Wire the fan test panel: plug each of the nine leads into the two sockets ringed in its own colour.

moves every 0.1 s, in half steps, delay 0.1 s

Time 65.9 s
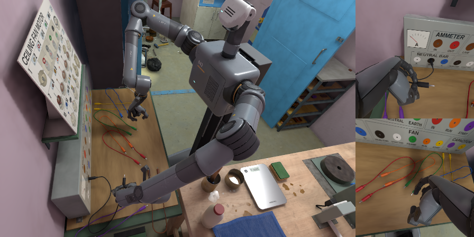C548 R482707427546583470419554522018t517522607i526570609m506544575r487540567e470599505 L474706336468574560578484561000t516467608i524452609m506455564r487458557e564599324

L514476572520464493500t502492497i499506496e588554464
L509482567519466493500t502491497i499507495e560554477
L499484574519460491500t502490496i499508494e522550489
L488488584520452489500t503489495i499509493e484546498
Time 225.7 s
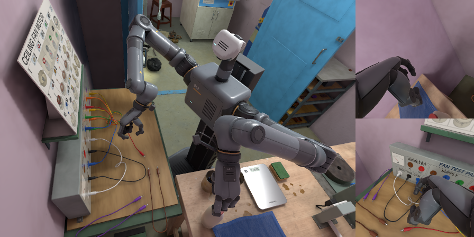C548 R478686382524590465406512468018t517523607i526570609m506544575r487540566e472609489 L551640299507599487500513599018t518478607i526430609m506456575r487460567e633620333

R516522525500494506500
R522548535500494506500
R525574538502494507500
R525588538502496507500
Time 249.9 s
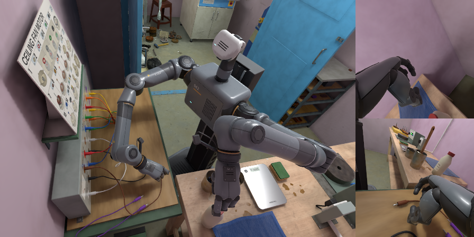C548 R513726359517597518593490466016t517524608i526568609m506544575r487541566e473659437 L550640299507599487500513599018t518478607i526430609m506456575r487460567e633621333

R515534500500488500500i500495500
R506524502t500502500i500495500
R502516501i500495500
R498510501t500502500i500495500
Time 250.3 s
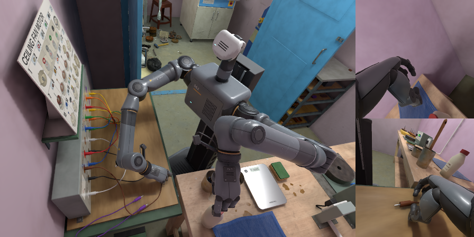C548 R516733359516597520596490472008t517528608i525562609m506544575r487541566e476663434 L551640299507599487500513599018t518478607i526430609m506456575r487460567e633621333

R498506499499498502500t500503500i500495500
Rt500503500i500495500
R502504501500500500500t499503500i499495499
Rt499503500i499495500
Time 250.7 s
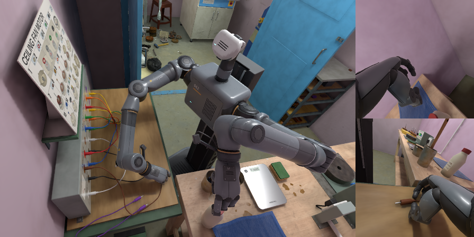C548 R516734359515597519596491473002t518531607i525556609m506544575r487541566e476663434 L551640300507599487500513599018t518478607i526430609m506456575r487460567e633621333

Rt499504500i499495500
Rt500505500
Ri500500499
R502502501t500503499i500497498m500500499
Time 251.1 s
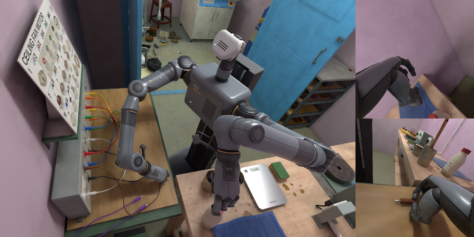C548 R516734359515597519596491472000t518533608i524551609m506544575r487541566e476663434 L550640300507599487500513599018t518478607i526430609m506456575r487460567e633621333

R502500501t500506497i499493495m500500497r500500497
R502490501t501509496i499490494
R502480501i499492495m500500497r500500497
R500470500t501505498i500495497m500500497r500500497
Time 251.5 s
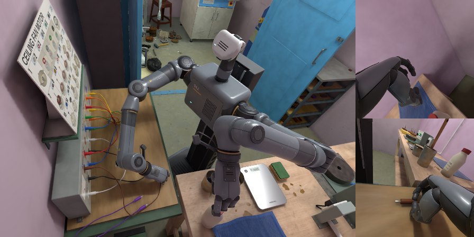C548 R516732359515597520596491473000t517534607i524550608m506544572r487541564e475662435 L551641299507599487500513599018t518478607i526430609m506456575r487460567e633621333

R500468500t501504499i500497499m500500497
R500480500m500500497r500500497
R500492500i500496498m500500497
Rm500500497r500501498
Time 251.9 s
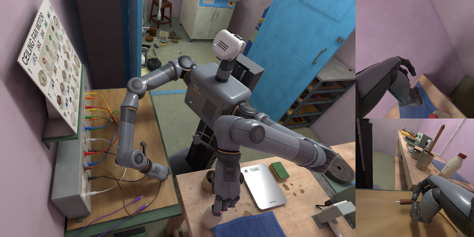C548 R516727359515597519596491473000t517534608i524550609m506544568r487541560e474659435 L551640299507599487500513599018t518478607i526430609m506456575r487460567e633621333

hold
R499498502498498501500
R499484504492490506500
R497466510485480510500
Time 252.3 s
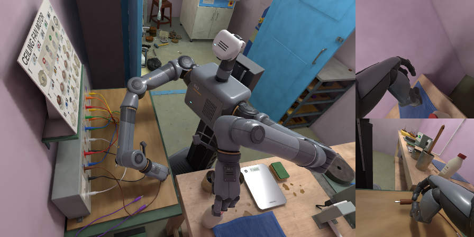C548 R516727359514597518596491474000t517534608i524550609m506544566r487542559e474658436 L551640299507599487500513599018t518478607i526430609m506456575r487460567e633621333

R491446525477470515500
R482434543474462518500
R475426555474458518500
R467426564477458517500m500500501
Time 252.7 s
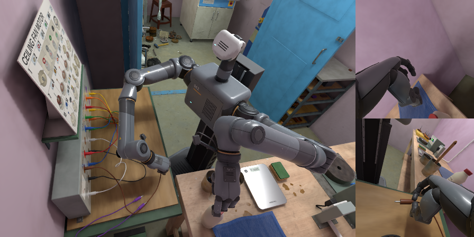C548 R513715365500600503600500499000t517534608i524550609m506544566r487542559e468646444 L551641299507599487500513599018t518478607i526430609m506456575r487460567e633621333

R459430568479458515500r500500501
R455436569481458516500m500500502
R449442567485458517500r500500502
R441446565485456517500m500500502
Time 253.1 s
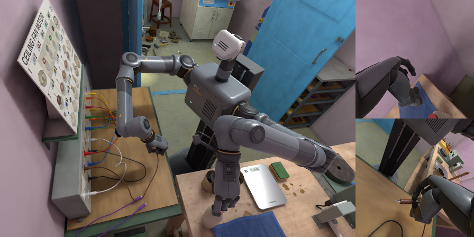C548 R503700379489598484595515528000t517534608i524550609m506544567r487542560e463635460 L550640299507599487500513599018t518478607i526430609m506456575r487460567e633621333

R435454559487454519500
R428462553486454523500r500499501
R421474541485454525500m500500501
R418486530486456527500
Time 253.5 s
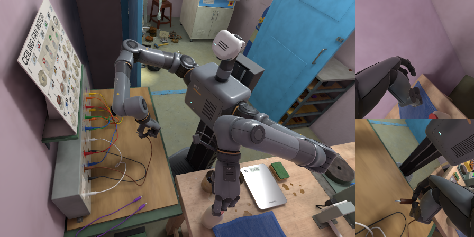C548 R489691390483593467577534555000t517534608i524550609m506544569r487541561e462629474 L550640299507599487500513599018t518478607i526430609m506456575r487460567e633621333

R414500512486458529500e503484536
R412510497483460533500
R410520482481466534500
R410528472478470536500
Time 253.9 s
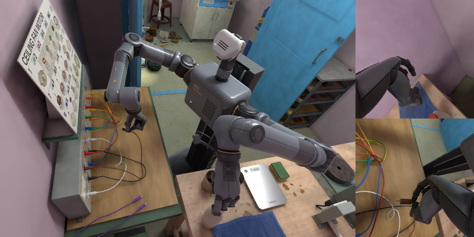C548 R470691391476583449547556568000t517534608i524550609m506544570r487541562e463628481 L551640299507599487500513599018t518478607i526430609m506456575r487460567e633620333

R412532466474474536500
R417532463470480535500
R432522469471486530500
R449512480475492522500
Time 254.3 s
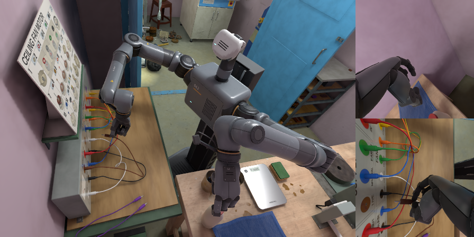C548 R451697383468563430518577561000t517534608i524550609m506544570r487541562e462631484 L550640299507599487500513599018t518478607i526430609m506456575r487460567e633620333

R473504491486498513500
R492502498495500505500
hold
Rm500500499
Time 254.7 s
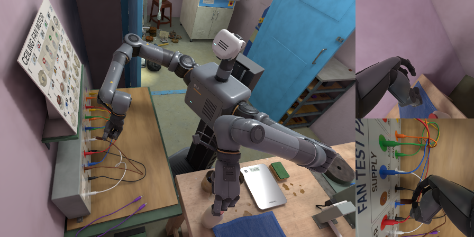C548 R446697381465554424510583554000t517534608i524550609m506544570r487541562e462632486 L551640299507599487500513599018t518478607i526430609m506456575r487460567e633620333

R496504499m500500498r500501499
R482518491501502498500r500501498
R466530481501504498500m500500498
R463522482501504498500e497508474
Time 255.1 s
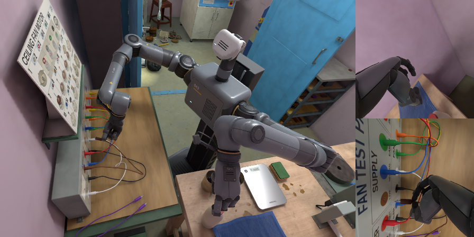C548 R443700379464554424511583554000t517534608i524550609m506544568r487542560e461634483 L551640300507599487500513599018t518478607i526430609m506456575r487460567e633620333

R470508490501504498500
R481498495r500500499
R490498499
R496498501
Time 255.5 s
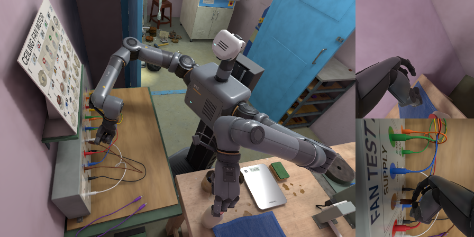C548 R438702377463555425513583554000t517534608i524550609m506544567r487542559e461634481 L550640299507599487500513599018t518478607i526430609m506456575r487460567e633620333

R498498501
R497492503
R498482508
R497476512
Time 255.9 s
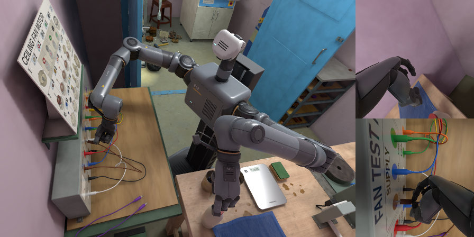C548 R437701377463555425513583554000t517534608i524550609m506544567r487542559e461634482 L551640299507599487500513599018t518478607i526430609m506456575r487460567e633620333

R493478512t501505498i499495497
R492486508t502506498
Ri500493496
Rt502507497
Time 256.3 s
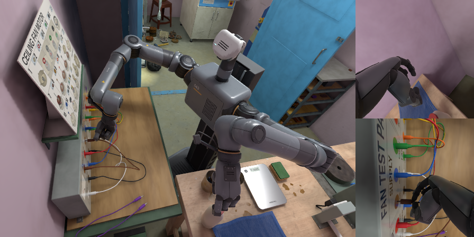C548 R437697379464555425513583554000t516534608i524550609m506544567r487542559e462633484 L551640299507599487500513599018t518478607i526430609m506456575r487460567e633620333

R494498498i499492495
Rt502508496m500500499
R486498496t502509496i499491494
R477496494m500501499r500501499
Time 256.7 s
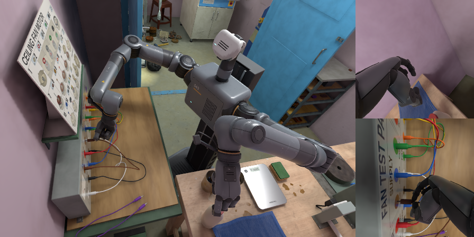C548 R437697379464555425514583554000t516534608i524550609m506544566r487542559e462633483 L551640299507599487500513599018t518478607i526430609m506456575r487460567e633620333

R472496495t503510495i499490493m500501499
R469496494
R469498494
R472496495t503511495m500500498r500500499
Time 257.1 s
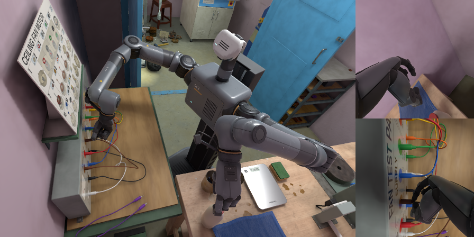C548 R435697379464556425514583555000t516535607i524551608m506545565r486543558e462634483 L551640300507599487500513599018t518478607i526430609m506456575r487460567e633620333

hold
R474498495
R485498496
R494500498
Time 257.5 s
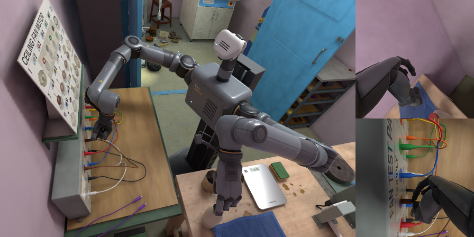C548 R435697379464555425514583554000t516535607i524551609m506545563r486543557e462633483 L552640300507599487500513599018t518478607i526430609m506456575r487460567e633620333

R496500499
hold
hold
R498500499t503510495
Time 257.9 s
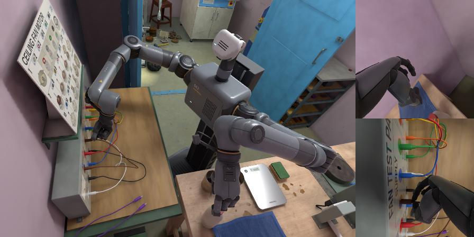C548 R435697379463555425514583554000t516535608i524551609m506545563r486543557e462633483 L551640299507599487500513599018t518478607i526430609m506456575r487460567e633620333

R502502501t503505497i500496496m500500503r500499502
R506500502t502495500i501509500m500500506r500498506
R509498505t502489501i502518500m500498509r500498507
R517494513t501488501i502519501m500499508r500499507
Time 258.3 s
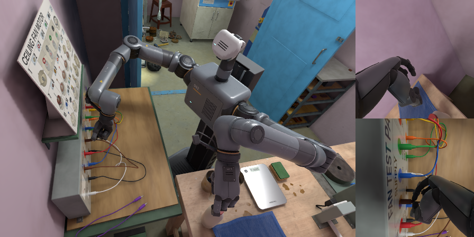C548 R435697379463555425513583554000t517533607i525555608m506544568r487541561e462633484 L550641299507599487500513599018t518478607i526430609m506456575r487460567e633620333

R525486521501502498500t500491501
R533478523506510491500t500496499i501504500m500501503
R544472522515520483500t500499499
R560466514519530474500
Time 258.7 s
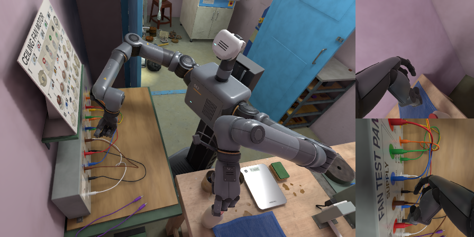C548 R441694384462559429520581556018t518522608i526570609m506544575r487540566e463630486 L550640300507599487500513599018t518478607i526430609m506456575r487460567e633620333

R573462505519538468500
R578462496518544465500
R576466485513548466500e503484449
R573474474509550467500
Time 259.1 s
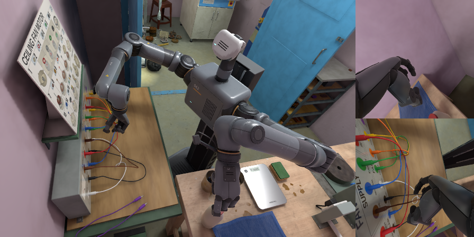C548 R457686385460576449553565555018t518522607i526570609m506544575r487540566e463627477 L551640299507599487500513599018t518478607i526430609m506456575r487460567e633620333

R569482467504550468500
R563490459502550469500
R557496455501552473500
R551504449498552475500
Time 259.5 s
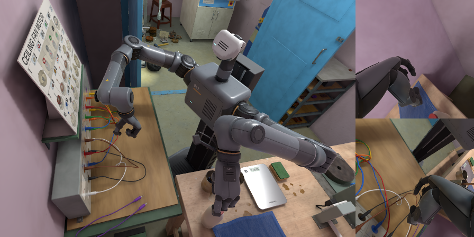C548 R471683378463587467583547530018t518522607i526570609m506544575r487540566e463628467 L551640299507599487500513599018t518478607i526430609m506456575r487460567e633621333

R544510445496552476500
R538518444497554479500
R532522442497556481500
R526528441495556480500
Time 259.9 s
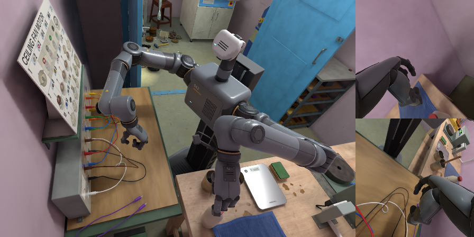C548 R481686367467593482594532493018t518522607i526570609m506544575r487540566e464631458 L550640299507599487500513599018t518478607i526430609m506456575r487460567e633621333

R520534441494554482500
R516538440496554482500
R510542440496556482500
R505546443496556482500e508518471
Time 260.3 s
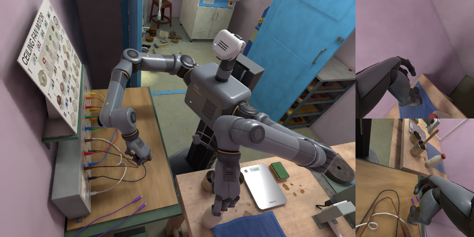C548 R486693354475597492587519454018t518522607i526570609m506544575r487540566e466636451 L550640299507599487500513599018t518478607i526430609m506456575r487460567e633621333

R500548444496556482500e509516475
R495550447496556482500
R493554450497554481500
R491552454495554480500
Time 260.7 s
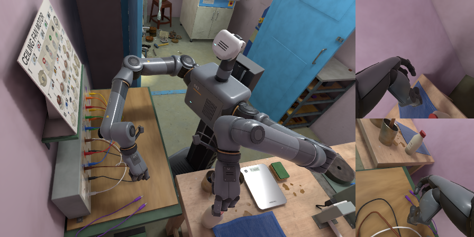C548 R486704342487599500562508422018t518522607i526570609m506544575r487540566e468641444 L551640299507599487500513599018t518478607i526430609m506456575r487460567e633621333

R490554460495554480500
R488552466495554478500
R487550472494554478500
R487546478492552475500
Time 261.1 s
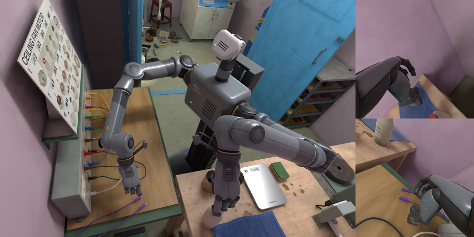C548 R485715334504600500527498404018t518522607i526570609m506544575r487540566e470646441 L551640299507599487500513599018t518478607i526430609m506456575r487460567e633621333

R490542485492550475500
R494532492491542479500
R497522497492530483500
R498510501496516493500
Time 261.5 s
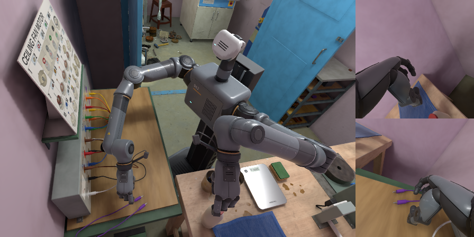C548 R484723330520598490492492401018t518522607i526570609m506544575r487540566e469648442 L550640299507599487500513599018t518478607i526430609m506456575r487460567e633621333

R499502502499506498500
hold
hold
R505520483500494500500t500503500i500497500e512516478
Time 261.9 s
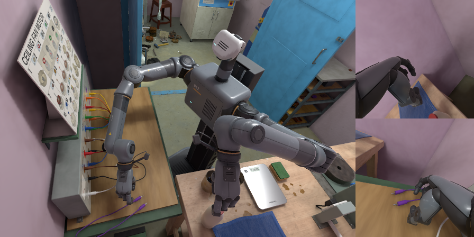C548 R484724330522597488487491401018t518522607i526570609m506544575r487540566e469648442 L551640299507599487500513599018t518478607i526430609m506456575r487460567e633621333

R511540468500488500500t500505500i500495500
R512544472499488502500
R504536486499492502500i500495500
R501524496i500495500
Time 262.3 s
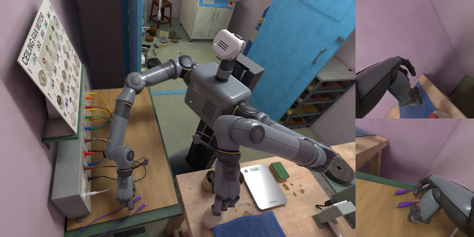C548 R486731325522597490494491401012t518527607i526566609m506544575r487540566e473657437 L551641299507599487500513599018t518478607i526430609m506456575r487460567e633620333

R500516500500498500500t500501500i500495500
R499508502t500502500i500495500
R502504501t500503500i500495500
Rt500504500i500495500
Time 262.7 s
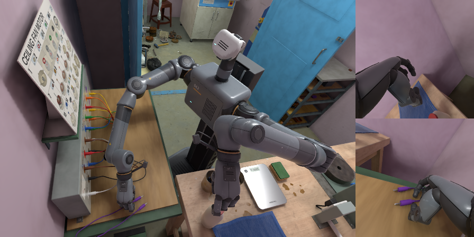C548 R486734325522597490495491401007t518529607i525559609m506544575r487540566e474659436 L551640300507599487500513599018t518478607i526430609m506456575r487460567e633620333

Ri500495500
Rt500504500i500495500
R500504500t499504500i499495500
Rt500504500
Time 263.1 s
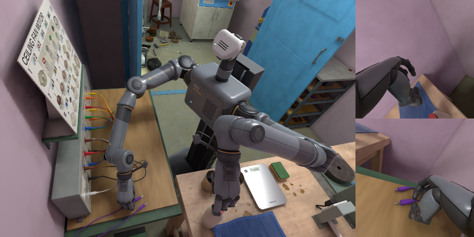C548 R486734325522597490495491401001t518531607i524553609m506544575r487540566e474659436 L551640300507599487500513599018t518478607i526430609m506456575r487460567e633620333

Rt499505500i500501500
R500502500t500501500i500498499
R501500498t500505498i499494497m500500497r500500498
R501490498t501507496i499490494r500500497
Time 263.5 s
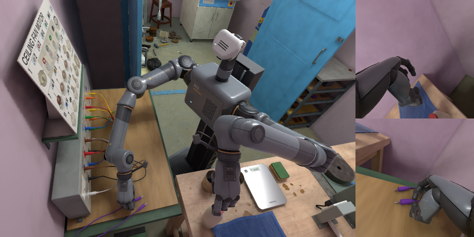C548 R486734325522597490495491401000t517534608i524552609m506544575r487540566e474659436 L551640299507599487500513599018t518478607i526430609m506456575r487460567e633620333

R502480501t501507497i500493496m500500497
R499470502t501504499i500496498m500500497r500500497
R499468502m500500497r500500497
R500478500m500500497
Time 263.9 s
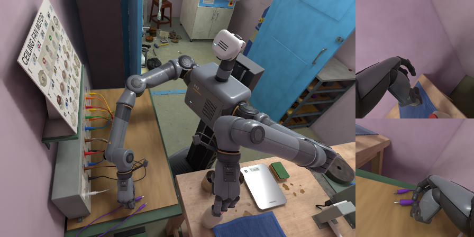C548 R486729325522597490495491401000t517534607i524550609m506544571r487540562e473655437 L551640299507599487500513599018t518478607i526430609m506456575r487460567e633620333

Rm500500497r500501497
hold
hold
R505488503505494512500
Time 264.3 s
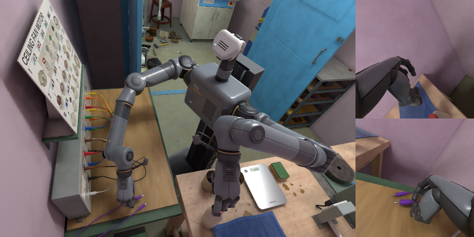C548 R486728325522597490495491401000t517534607i524550609m506544567r487541559e473654437 L550640299507599487500513599018t518478607i526430609m506456575r487460567e633620333

R509476506510488525500
R516462510515478535500m500500499
R524456519519470538500
R528448526519464538500r500500501
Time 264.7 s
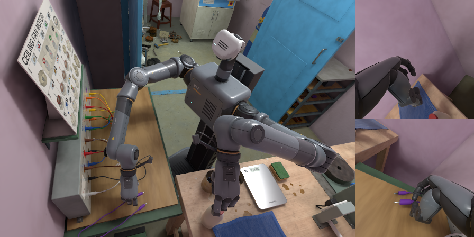C548 R488721328500600502512502401000t517534607i524550609m506544567r487541559e476640432 L551640299507599487500513599018t518478607i526430609m506456575r487460567e633620333

R531446533517458536500m500500501
R531444539516454531500m500500502r500500502
R534440544515452529500
R535436549514450524500m500500502
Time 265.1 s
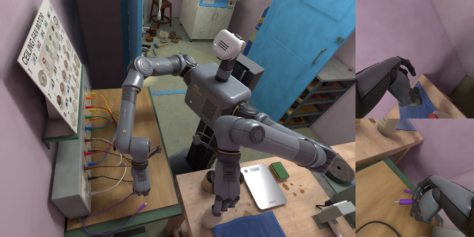C548 R494709336473596508541519411000t517534607i524550609m506544568r487541561e479625433 L550640299507599487500513599018t518478607i526430609m506456575r487460567e633620333

R534430552513448522500r500500501
R533426556511448520500
R530422558511448520500
R525418561514448518500
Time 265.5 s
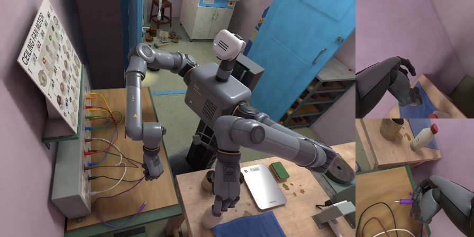C548 R500693348455590501567534434000t517534607i524550609m506544569r487541562e479614440 L550640299507599487500513599018t518478607i526430609m506456575r487460567e633620333

R523412562514446516500
R519410561515448514500
R513410559515450512500
R509408560515452512500
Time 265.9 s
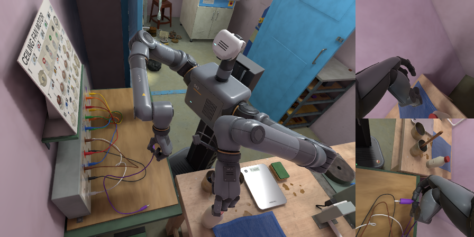C548 R503674361447584490582548468000t517535607i524550609m506544569r487541562e478606450 L551640299507599487500513599018t518478607i526430609m506456575r487460567e633620333

R505408559517454513500t501505498i500495497
R501408558519454513500
R498406555519454515500t501506497i499494496m500500499r500500499
R494406554520456518500
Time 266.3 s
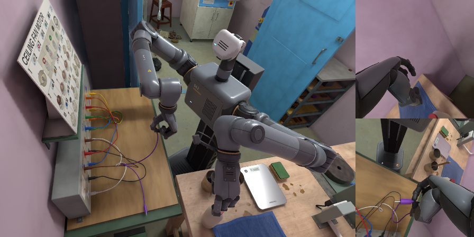C548 R503654373442579481581559503000t517535607i524550609m506544569r487541562e480600458 L550640299507599487500513599018t518478607i526430609m506456575r487460567e633620333

R490406553522456520500t502508497i500493496m500500498r500500498
R487406550523456523500
R484412545524458527500t502506498i500494497m500500498
R483422539524460533500t501504498i500495497m500500499
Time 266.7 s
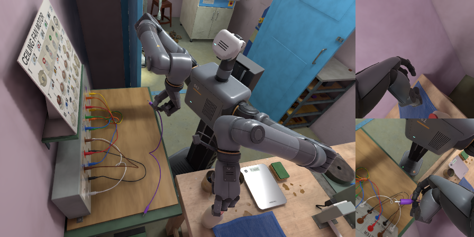C548 R500634384437572473562569538000t517535608i524550609m506544567r487541560e484594462 L550640299507599487500513599018t518478607i526430609m506456575r487460567e633620333

R483432533521460537500m500500501r500500501e535464516
R487446526518462540500e545456524
R489462520513466543500e541462525
R493478512509474537500
